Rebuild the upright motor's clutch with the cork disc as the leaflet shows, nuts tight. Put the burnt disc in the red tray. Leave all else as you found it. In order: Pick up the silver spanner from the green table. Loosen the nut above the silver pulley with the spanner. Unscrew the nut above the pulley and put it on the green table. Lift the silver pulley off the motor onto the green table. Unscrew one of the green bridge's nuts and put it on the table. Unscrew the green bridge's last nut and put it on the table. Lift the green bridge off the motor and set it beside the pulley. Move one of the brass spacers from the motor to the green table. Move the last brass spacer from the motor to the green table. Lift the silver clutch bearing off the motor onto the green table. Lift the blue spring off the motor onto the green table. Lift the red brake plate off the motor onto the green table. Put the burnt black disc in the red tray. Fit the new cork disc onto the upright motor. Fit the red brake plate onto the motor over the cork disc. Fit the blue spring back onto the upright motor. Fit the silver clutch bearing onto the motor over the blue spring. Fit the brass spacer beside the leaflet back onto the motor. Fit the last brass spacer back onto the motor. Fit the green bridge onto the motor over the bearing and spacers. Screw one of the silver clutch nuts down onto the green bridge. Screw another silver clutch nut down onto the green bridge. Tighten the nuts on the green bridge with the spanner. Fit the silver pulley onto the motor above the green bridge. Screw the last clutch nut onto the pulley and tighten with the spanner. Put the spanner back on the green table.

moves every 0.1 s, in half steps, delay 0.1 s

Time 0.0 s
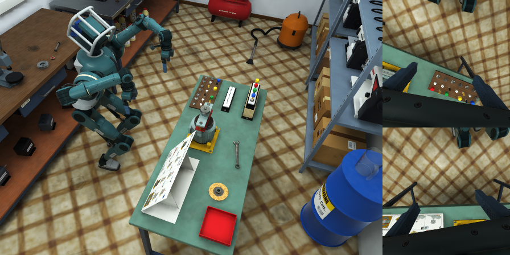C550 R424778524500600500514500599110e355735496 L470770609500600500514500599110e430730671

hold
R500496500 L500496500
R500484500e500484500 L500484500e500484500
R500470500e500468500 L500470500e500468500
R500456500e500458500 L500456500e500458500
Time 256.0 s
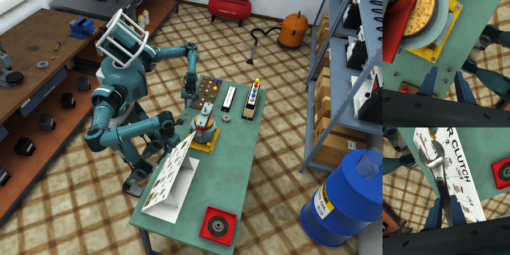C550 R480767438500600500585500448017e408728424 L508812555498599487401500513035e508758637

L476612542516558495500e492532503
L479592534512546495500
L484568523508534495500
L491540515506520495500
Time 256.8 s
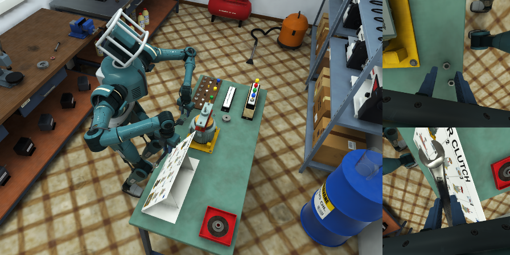C550 R480767438500600500585500448017e408728424 L503837565500600500417500555035e506767638

L500514500
L500538502
L500552504
L500546502
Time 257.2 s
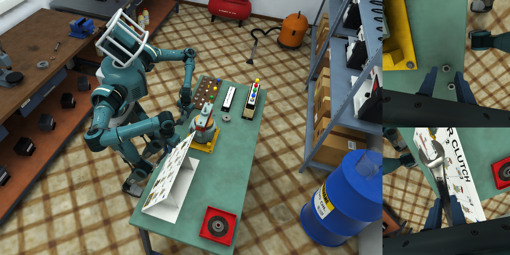C550 R480767438500600500585500448017e408728424 L503842565500600500416500555035e505769638

L500534500
L500514500
hold
hold
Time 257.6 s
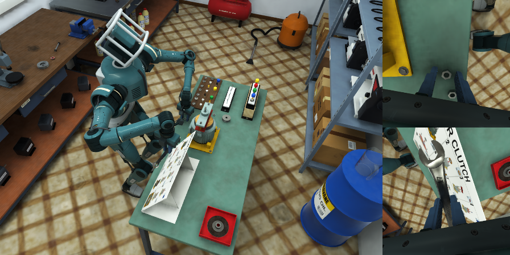C550 R480767438500600500585500448017e408728424 L503848565500600500416500555035e505772637

L500500500500500500465
hold
hold
hold
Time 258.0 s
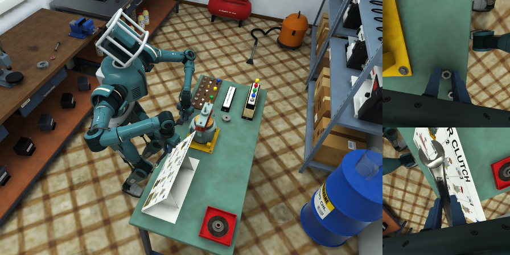C550 R480767438500600500585500448017e408728424 L503848565500600500416500555018e505772637

hold
hold
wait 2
L500480500
L500456498500494500500
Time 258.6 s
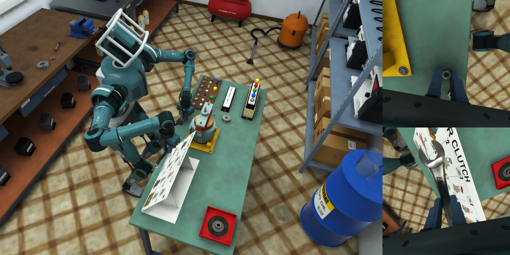C550 R480767438500600500585500448017e408728424 L502848565500600500416500555016e505772637

L499426488500460500500
L496402480502424500500e513468493
L496388474502406500500e517464484
L495386468502398500500e520464472
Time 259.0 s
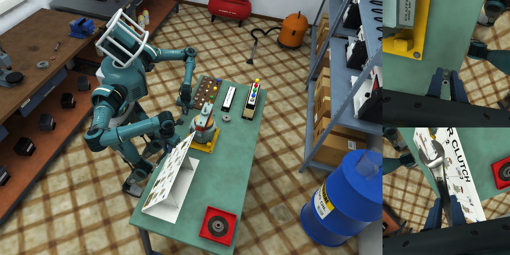C550 R480767438500600500585500448017e408728424 L502830563500600500402500521016e506767637

L497390460502398500500e523464462
L498394454502398500500e524462450
L503398442502396498500e525462438
L506406429502396498500e523460422
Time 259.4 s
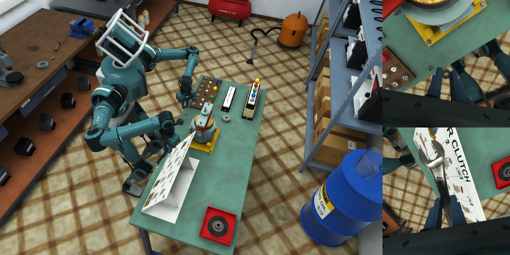C550 R480767438500600500585500448017e408728424 L501807554500600500415500448016e511759630

L513418419500398500500e518458412
L522426410500396500500e514450408
L532436405500396498500e504430409
L542444402500396498500
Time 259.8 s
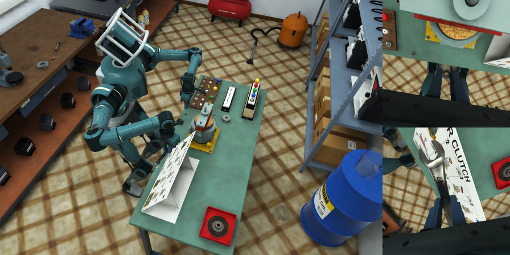C550 R480767439500600500585500448017e408727424 L505789536499600500474500403016e515750612

L552454403500400498500
L558466401500398498500
L556490409500404496500
L549510421500414496500
